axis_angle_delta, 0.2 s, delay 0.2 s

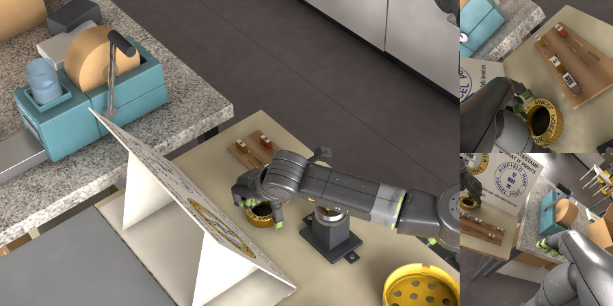R 330 -288 334, 0 0 -100, 100 0 0, 96, tips 15 -12 123, 21 106 124, 4 106 125, -13 107 122, -28 104 102. L 605 -11 21, 1 1 -100, -26 97 1, 56, tips 15 1 124, 15 -95 125, 7 -43 74, -10 -40 66, -21 -39 59. Base. Camera 931 939 1207, -19 -68 -71, -93 36 -9

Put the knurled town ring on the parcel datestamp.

right position: -0.1 0.0 0.0; rotation: 0.05 -0.99 -0.10 0.1
left position: 0.0 -0.1 -0.4; rotation: -0.20 -0.96 -0.20 0.1; gripper: 5.4; thumb: 0.0 -0.3 0.0; index: 0.0 0.3 0.0; middle: 0.0 0.0 -0.1; ring: 0.0 0.0 0.0; little: 0.0 0.0 0.0
